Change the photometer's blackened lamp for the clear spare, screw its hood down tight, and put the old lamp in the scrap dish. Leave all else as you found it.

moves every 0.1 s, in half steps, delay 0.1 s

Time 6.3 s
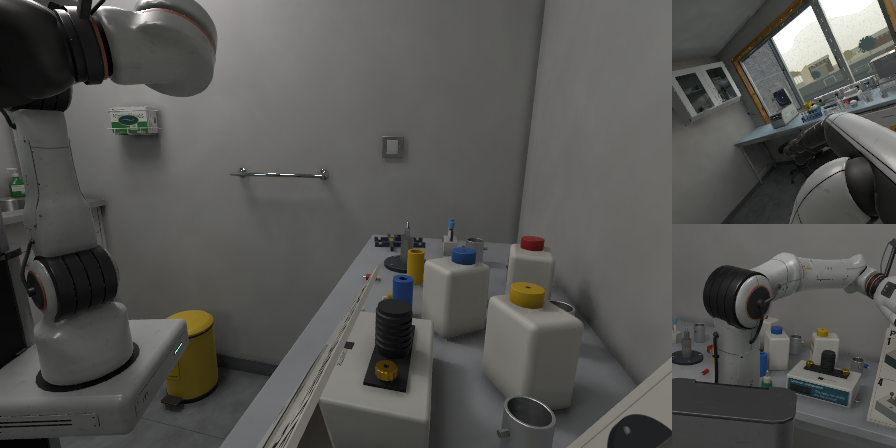C513 R409488295482537409403478511136t521485675i530648677m506649678r482650673l460647646e366477408

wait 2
Ri501500500m501500500r500485502l500497502
Ri503500500m502500500r501441491l502469509
Rm503500500r502416458l509424494
Ri503501500r503429424l511413454
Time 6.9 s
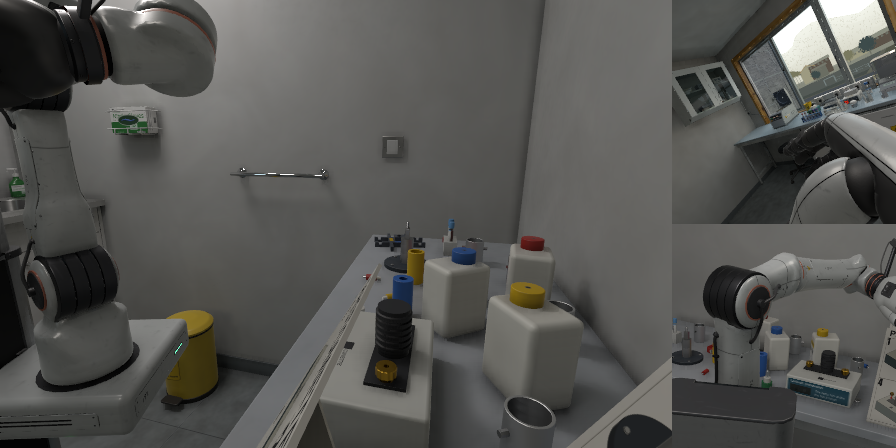C513 R409488295482537409403478511136t521485675i532648677m507649678r483609671l461627653e366477408

Rr501467433l506445432
Rr501494465l502484451
Rr501500492l499502479
Rr501500498l501502495
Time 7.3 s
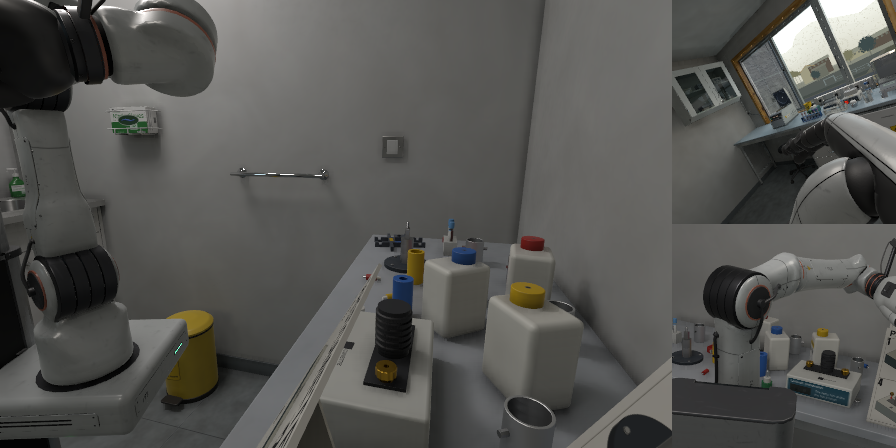C513 R410488295482537409403478511136t521484675i534648677m509649678r485557596l469554590e366477408

Rl501501496 B501504500
B503514500
Ri500501500r500500499 B505528500
B507541500
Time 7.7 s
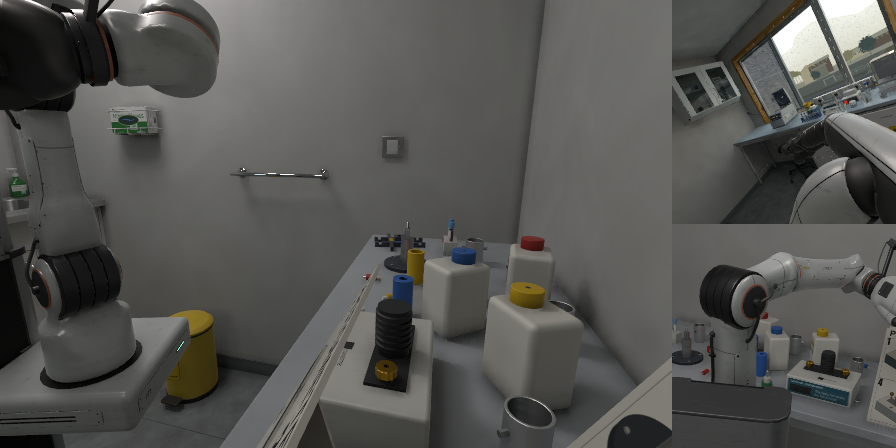C513 R410488300482537409403478511136t521484675i534648677m509649678r486557594l470555585e367477414

Rl500500499 B509551500
R501498504 B510556499
B511557499
B511556500
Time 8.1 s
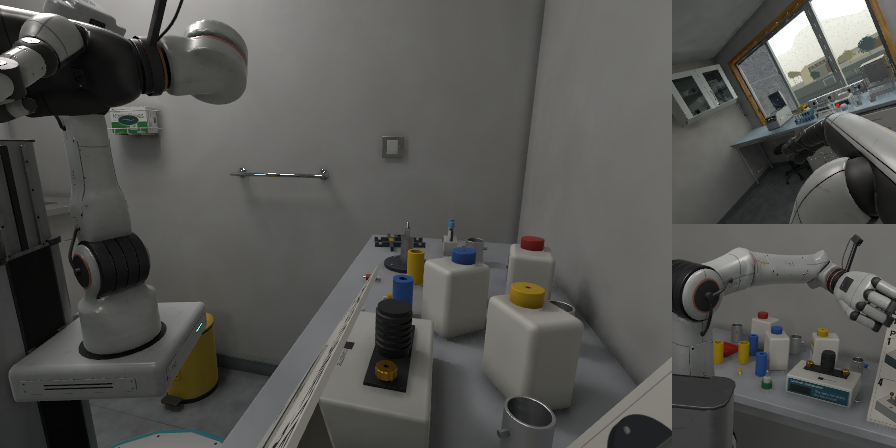C513 R413488325482537409403478511136t521484675i534649677m509649678r486557594l469555585e370477438

B509550500
B507541500
B505529500
B503516500
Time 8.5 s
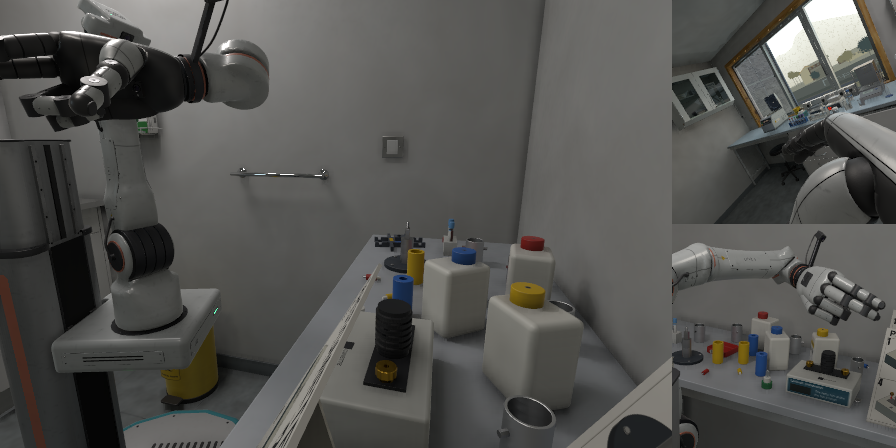C513 R416487344482536409403478511136t521484675i534649677m509649678r486557594l469555585e373477457

hold
hold
hold
hold
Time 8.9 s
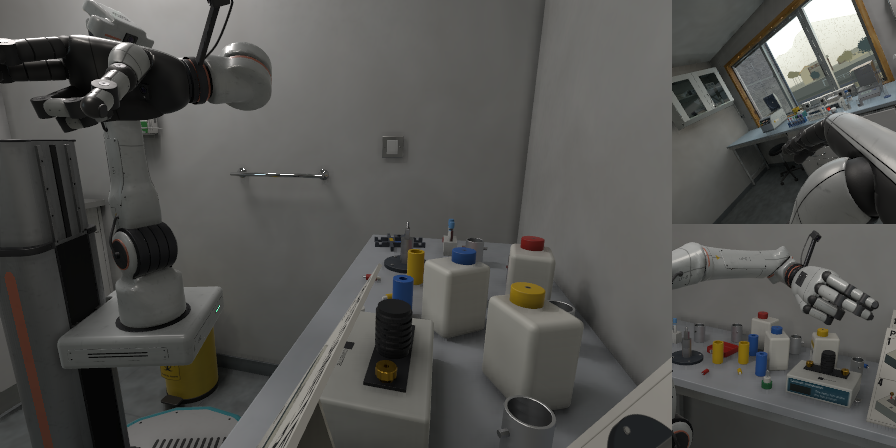C513 R416488345482537409403478511136t521484675i534649677m509649678r486557594l469555585e373477458

hold
R508504499509496503500t500505501i500492501m500494500
R519510494517492505500t500511501i500486501m500489500
R531516494526488508500t500512501i500486501m500488500
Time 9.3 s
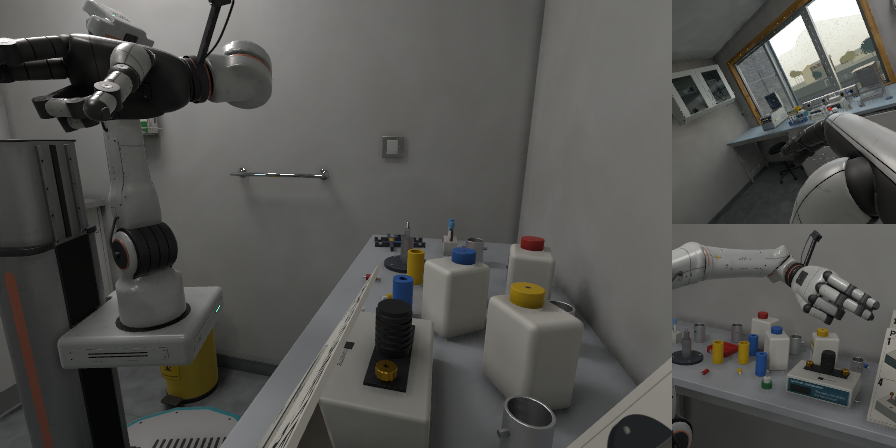C513 R418489344484542411403476506130t521490676i534640678m509643678r486557594l469555585e373477458

R541522493536482510500t500513500i500489500m500488500
R551524491543476513500t500512500i500489500m500488500
R557526490545472512500t500513500i500489500m500488500
R561528491545470512500t500513500i500489500m500488500
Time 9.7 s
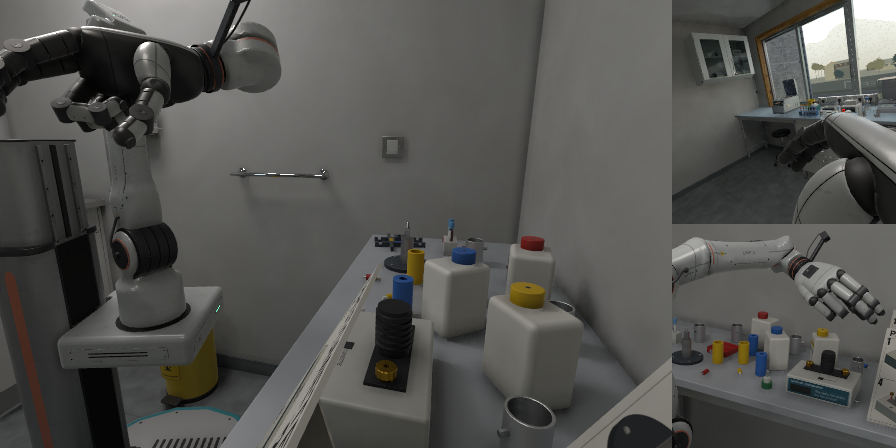C513 R428495343491563423406469486103t522504677i534627678m509630678r486557594l469555585e376476456

R562528493543466513500t500512500i500489500m500488500
R562528495541464513500t500511500i500489500m500488500
R564528494539462513500t500510500i500488500m500488500
R566528496537458514500t500510500i500488500m500488500
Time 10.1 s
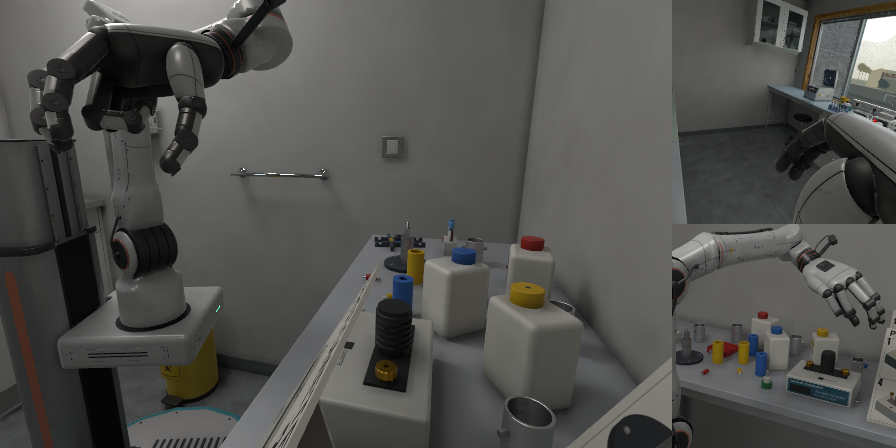C513 R444504342499587450419470450070t522520677i534611678m509613678r486557594l469555585e383476451

R568526496535456512500t500509500i500487500m500488500
R571524497532456510500t500509500i500488500m500488500
R571524497530454509500t500509500i500494500m500495500
R569524498528452507500t500509500i500496500m500495500
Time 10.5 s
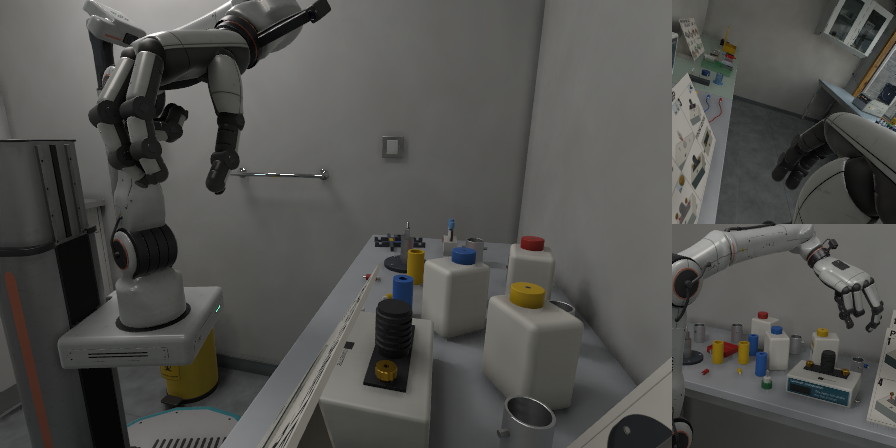C513 R460511343502597475444480420044t522531677i534596678m509598678r486557594l469555585e390477446

R571522499526452508500t500503499i500496499m500497499
R573522501521450506500t501516496i499490497m500489497r500501497l501501497
R573520499517448505500t500502500i500501500m500498500r500501500l501500500
R575518499515446503500t501510498i499497499m500496499r500500499l501500499
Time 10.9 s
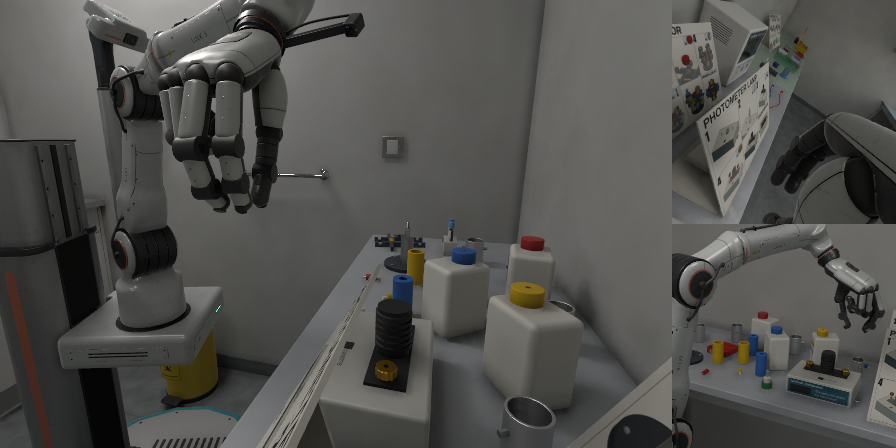C513 R474515343501600492474492404027t522542675i533590676m509592676r486557592l470556583e395478442

R575516499514446501500t499494502i500506501m500504501r500500502l500499502
R575516501510446500500i500503501m500503501l500500501
R577514500506444497500
R577512500503444495500
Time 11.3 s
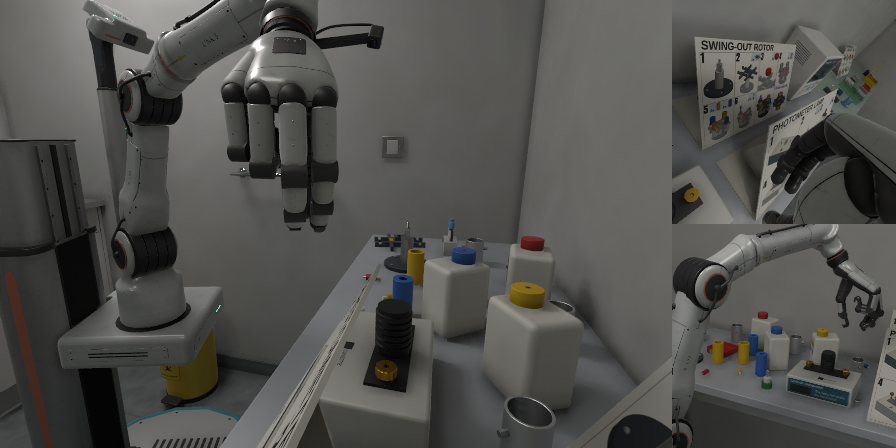C513 R491520344497600502515502401034t521539676i533595678m509595677r486557594l470555585e402481436

R575510499501446496500
R569508498499452494500
R557506498497460492500
R540502499497470492500
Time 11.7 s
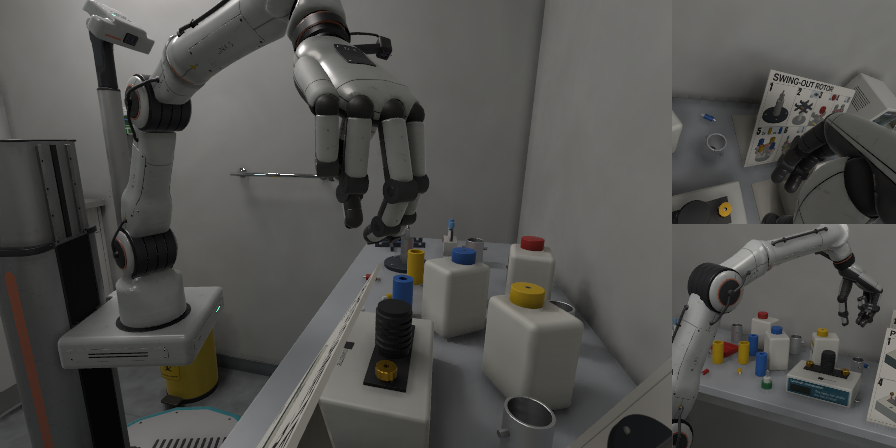C513 R507522343497600502552503415036t521538676i533595678m509595678r486557594l470556585e409484430

R524500500497482492500
R510498500497492494500
hold
R498496502
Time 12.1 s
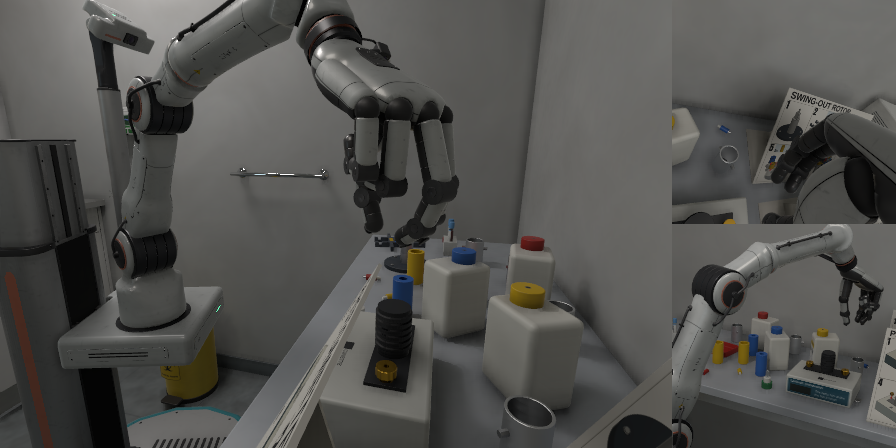C513 R512523343499600500563500422036t521538676i533595678m509595678r486557594l470556585e410485429

hold
hold
R498508502e500508500
R498522502e500524500
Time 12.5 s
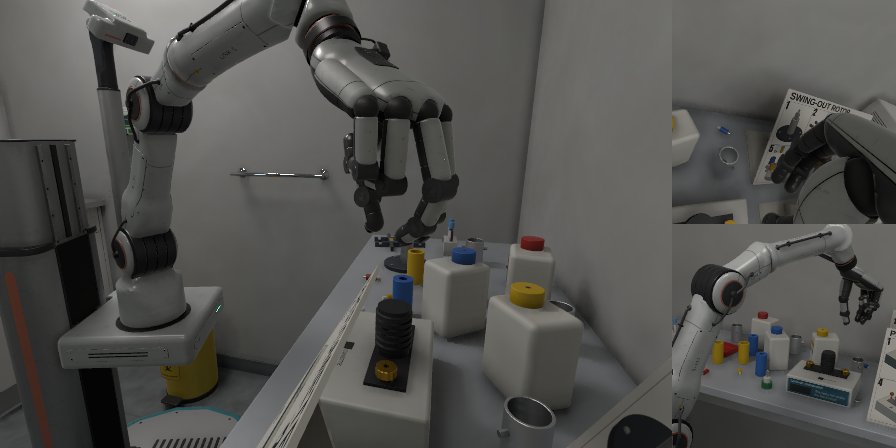C513 R512523343500600499562500422036t521538676i533595678m509595678r486557594l470556585e410486429

R498538502e500538500
R498546500e498542500
R498552500e498542500
R498546500e498540500
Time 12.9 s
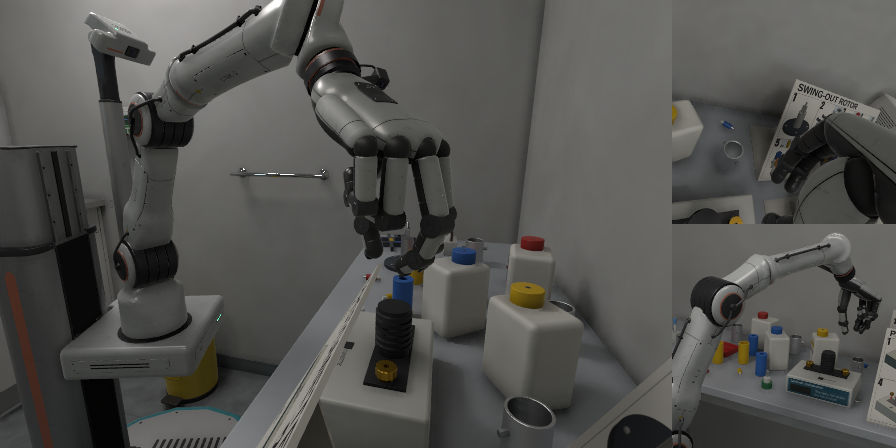C513 R512534343500600499562500422036t521538676i533595678m509595678r486557594l470556585e410494429

R496540503e498540500
R496536503e500540500
R498536502e502542498
R500530502e504542497
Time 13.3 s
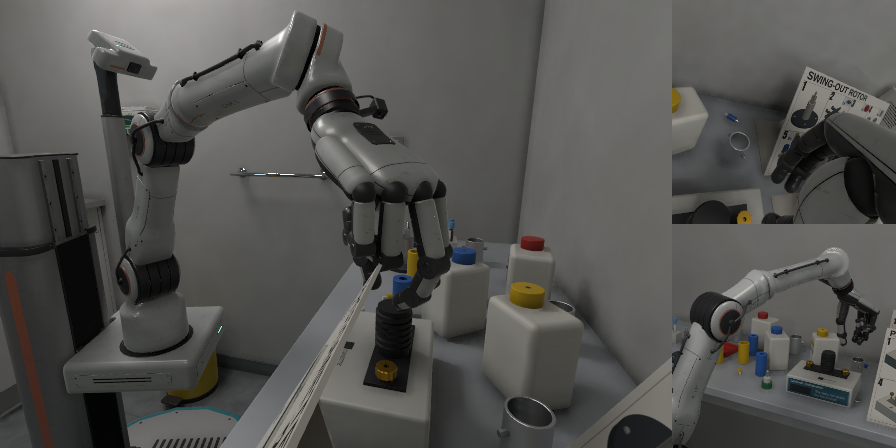C513 R512542343500600500562500422036t521538676i533595678m509595678r486557594l470556585e410501429

R498516502e504534497
hold
hold
hold
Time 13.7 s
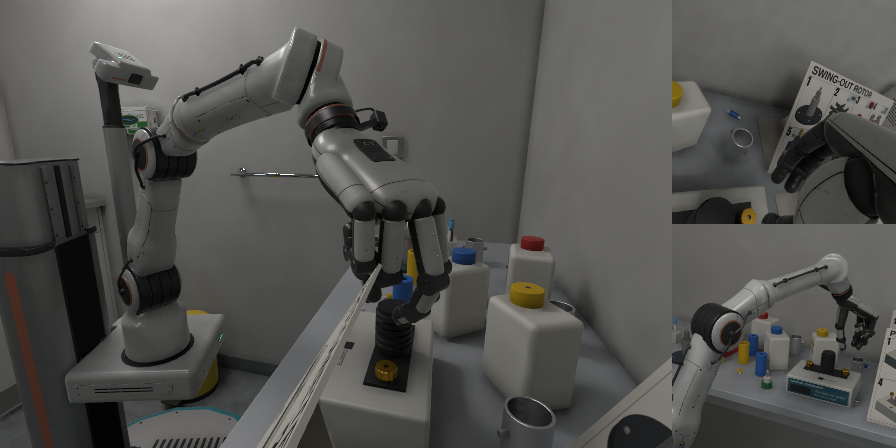C513 R512545343500600499562500422036t521538676i533595678m509595678r486557594l470556585e410508429

hold
R498502500
R498510502
R496524503
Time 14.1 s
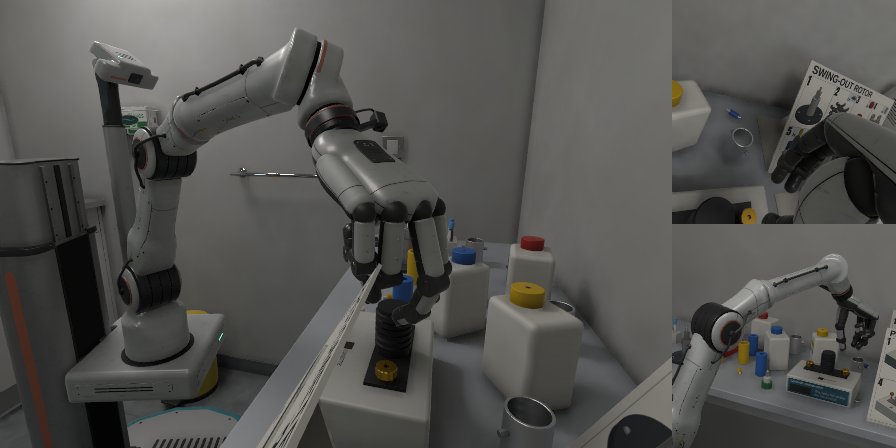C513 R512546343500600500562500422036t521538676i533595678m509595678r486557594l470556585e410508429

R497548505502498500500
R497566505
R494568503
R494554503
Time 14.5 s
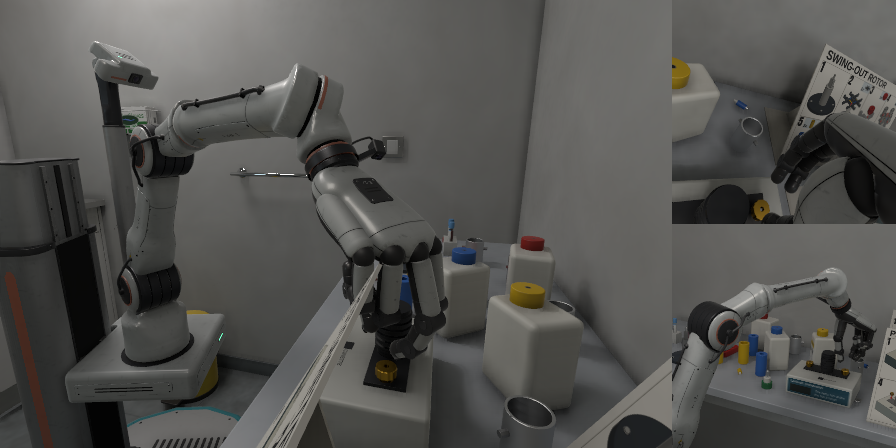C513 R512559343500600501563501422036t521538676i533595678m509595678r486557594l470556585e408506431

R496538503
R498528502
R498518502
R498514502
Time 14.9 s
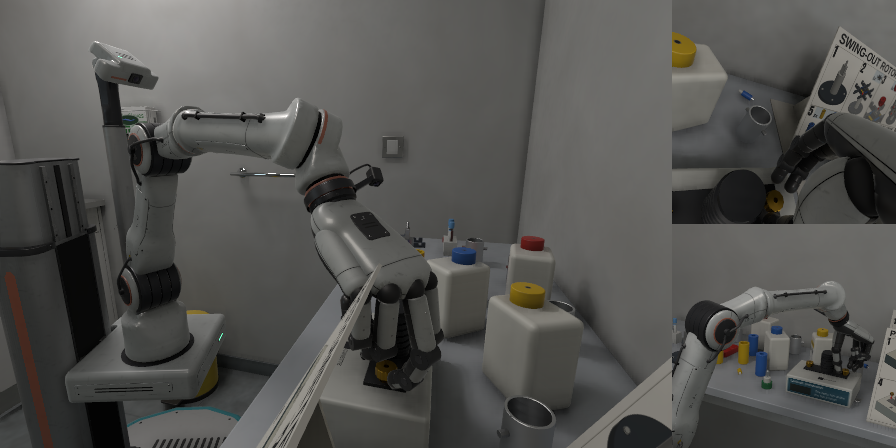C513 R512566344500600501563501422036t521538676i533595678m509595678r486557594l470556585e407506431

R498506500
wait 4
R498498502
hold
R496496503
hold
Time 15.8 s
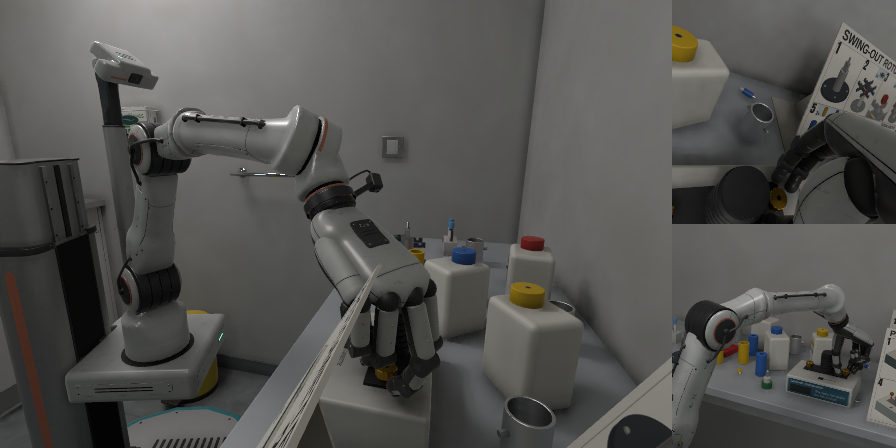C513 R512567344500600500563500422036t521538676i533595678m509595678r486557594l470556585e407506431

hold
hold
R502500500t500505500i500494500m500495500
R502500500498498500500t500511500i500488500m500489500
Rt500505499i500497499m500498499
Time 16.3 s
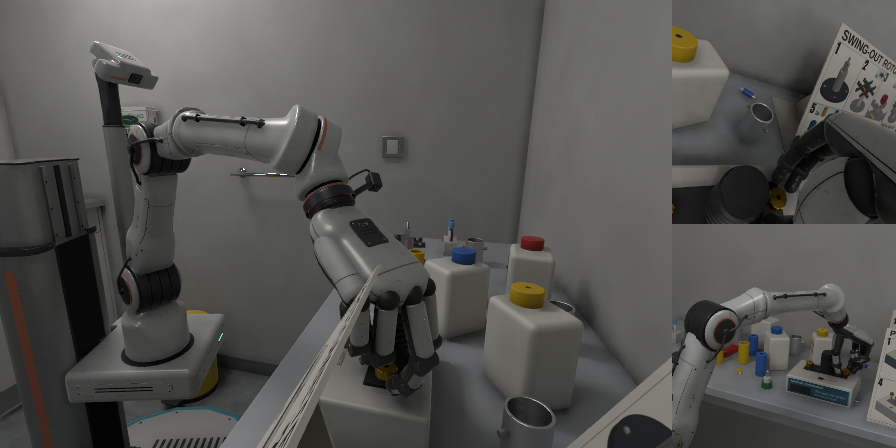C513 R512567343500600500563500422034t521539676i533594678m509595678r486557594l470556585e407506431

R500498502500500498500t502518495i499492497m500492497r500500497l501500497
R500498500t504532488i498487494m500488493r500500496l501500496
Rt505543482i497481493m499481492r500500496
Rt505541483m499486494r500500496l501501496
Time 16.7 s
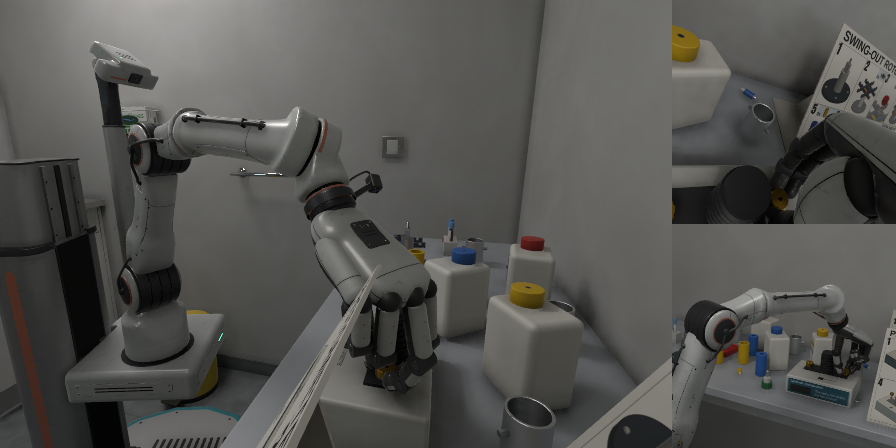C513 R512568344500600500563500423017t521547675i533586676m509585675r486557591l470556582e407506431

Ri497481494m499486494r500500496
Rr500501496l501501497
R500496498500496500500t505540482r500501496l500501497
R500496498500474500500t505541482i497482493r500501496l500501497
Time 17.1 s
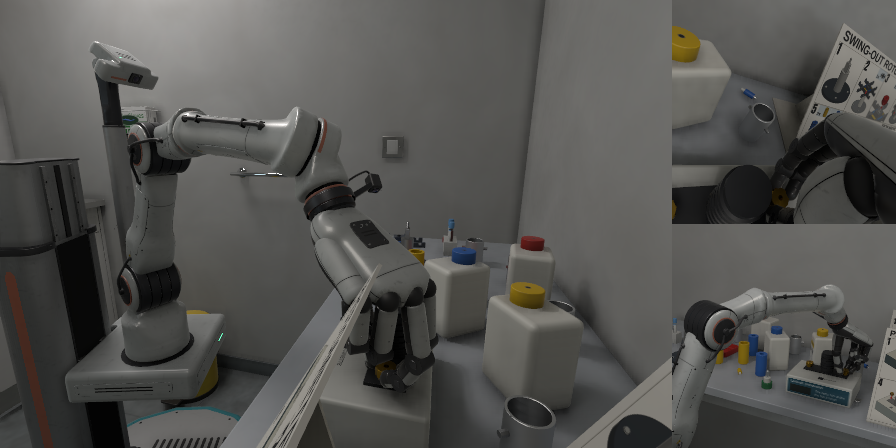C513 R512568344500600500564500423015t521547676i534585677m508584675r486557586l470557578e407506431

R500496498500452500500
R500496498500444498500r499501496l500501497
R500496498500442498500
R502496498500438498500
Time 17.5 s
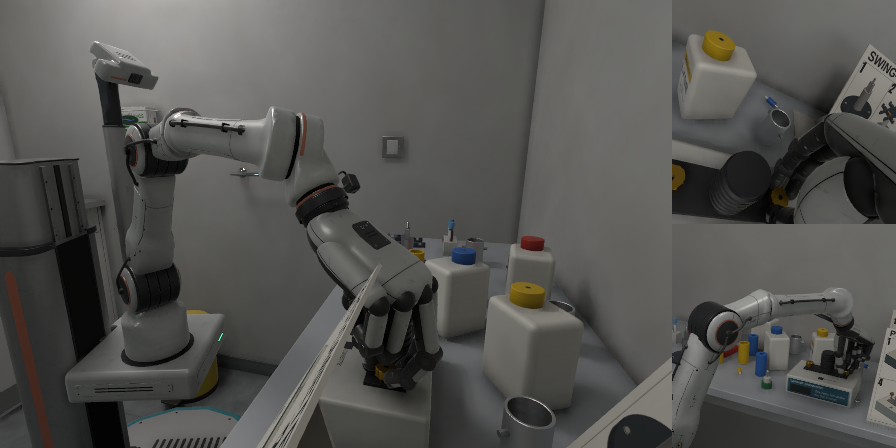C513 R512568344500600500586500449015t521548675i534585677m508584676r486558582l470558574e407507427

R502496498502436498500r500502499l500501498
R502496498502434498500
R502496498502452498500
R502496498502478500500r499502499
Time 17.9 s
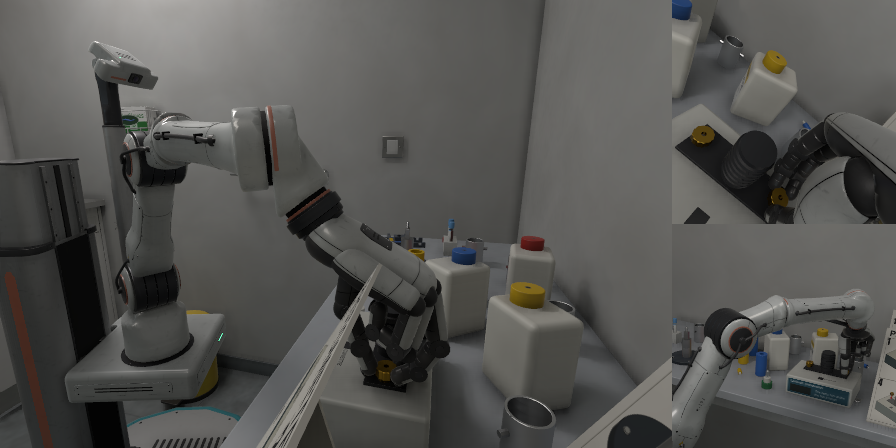C513 R512568344500600499600500494015t521548676i534585677m508584675r486560580l469560572e411512418

R502496500502496500500
hold
Rt504538484i496483493m500487494
R502496500500502500500t502519494i498492497m500494497
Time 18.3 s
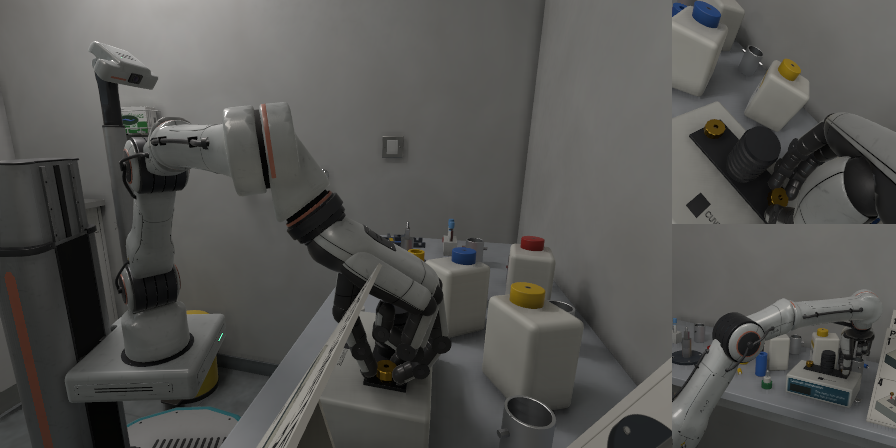C513 R512568344500600500600500499015t522548675i534585677m508584675r485561579l469560572e411513417

R502496500500504500500t500499500i501500500m499500500
Ri500501500m500501500
R500496502500498498500t500499500i500501500m500502500
R506498501500496498500i500501500
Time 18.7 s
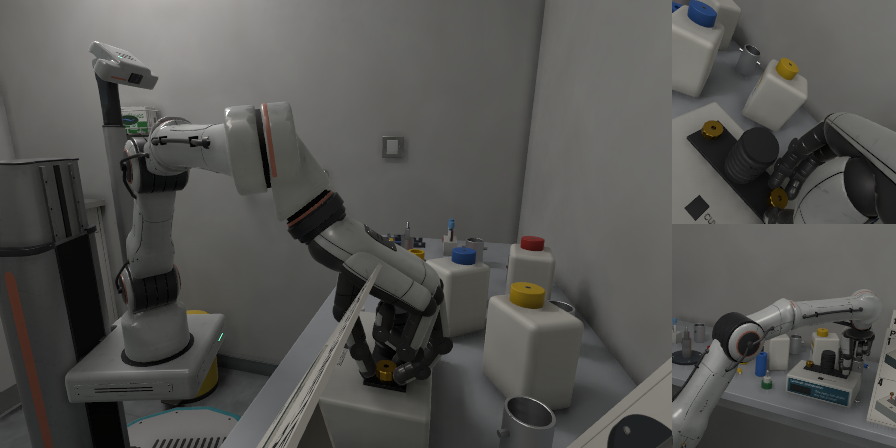C513 R512567343500600500600500497020t521544676i535586677m508585676r485561579l469560572e411513417

R516498501i500501500
R522500496t500503499i500501500m500499500
R518500489t500507498i500499500
R518500485500500500500t500512497i500499500r501500500l499500500
